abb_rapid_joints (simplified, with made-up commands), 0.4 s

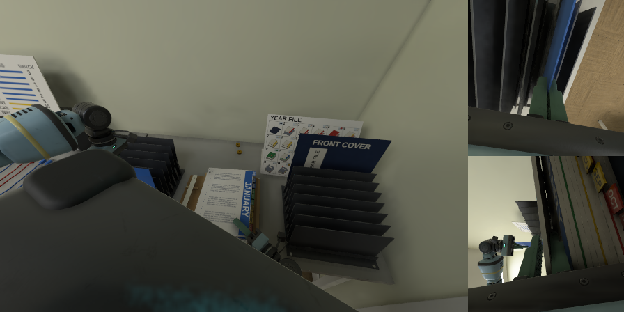R joints 10 2 -42 87 93 -30 -8, 322 155 95, 30 95 -5, 4 -7 -100, 13. L joints 123 107 -118 107 86 -94 -66, 230 587 220, -15 -6 -99, -91 -38 16, 2. Torso joints 504. Base. Head 30 45. Camera 102 40 681, 61 35 -71, 50 -87 0
T_ROB_R: MoveAbsJ [9.8,2.2,-41.8,87.5,93.1,-30.5,-8.0], v10, fine, tool0;
T_ROB_R: g_MoveTo 13.0;
T_ROB_L: MoveAbsJ [122.7,106.9,-117.9,106.6,85.7,-93.6,-65.9], v10, fine, tool0;
T_ROB_L: g_MoveTo 1.7;
Set_torso [503.5];
Set_base [0.0,0.0,0.0];
Set_head [30.0,45.1];

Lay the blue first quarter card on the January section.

T_ROB_R: MoveAbsJ [7.6,4.2,-41.6,90.2,93.2,-30.5,-8.3], v40, fine, tool0;
T_ROB_R: g_MoveTo 13.8;
T_ROB_L: MoveAbsJ [122.9,106.8,-115.2,107.4,86.5,-96.2,-65.1], v40, fine, tool0;
T_ROB_L: g_MoveTo 0.0;
